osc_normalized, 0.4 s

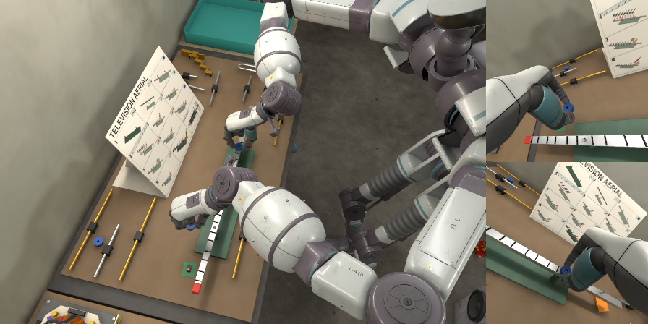R 592 -120 109, 0 0 -100, 94 -35 0, 9, tips 22 37 153, 23 78 155, 9 56 78. L 764 165 126, 0 1 -100, -100 1 0, 9, tips 22 -38 153, 24 -81 154, 9 -56 79. Base. Camera 730 688 1119, -11 -58 -80, -99 13 5

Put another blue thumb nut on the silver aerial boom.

[0.000, 0.000, 0.000, 0.000, 0.000, 0.000, 1.00, 0.000, 0.000, 0.000, 0.000, 0.000, 0.000, 0.000, 0.000, 0.000, -0.324, -0.017, 0.084, 0.008, 0.003, -0.400, 1.00, 0.000, 0.000, 0.000, 0.000, 0.000, 0.000, 0.000, 0.000, 0.000, 0.000, 0.000, 0.000]
